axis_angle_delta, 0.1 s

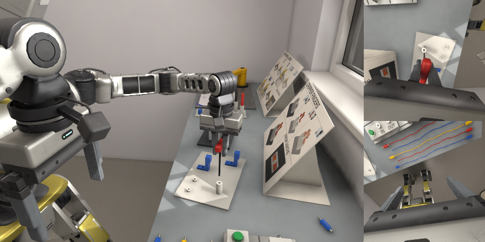R 320 -160 328, 0 0 -100, 0 -100 0, 110. L 463 268 164, 0 0 -100, -99 13 0, 17. Base. Camera 564 -375 577, -29 85 -43, 95 30 -4

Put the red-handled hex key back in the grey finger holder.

right position: 0.0 0.0 0.0
left position: 0.1 -0.6 -0.3; rotation: -0.02 0.02 1.00 1.1; gripper: 0.0
base: 0.0 0.0 0.0
